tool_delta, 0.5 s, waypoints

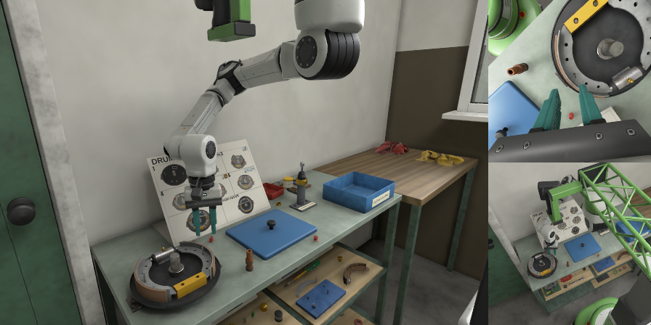R -117 397 682, 1 100 -7, -98 0 -20, 32. Base. Camera 1313, -1 29 96, 100 3 0

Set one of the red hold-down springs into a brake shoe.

R478491500492508571500
